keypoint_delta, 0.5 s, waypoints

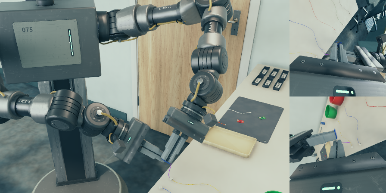R 44 519 613, 85 52 -8, -50 74 -45, 2. L 59 501 591, -50 74 -45, -85 -52 8, 6. Camera 645, 0 48 88, 100 0 0

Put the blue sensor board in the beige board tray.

R501498497497504499502497503 L500500500505503500495497501
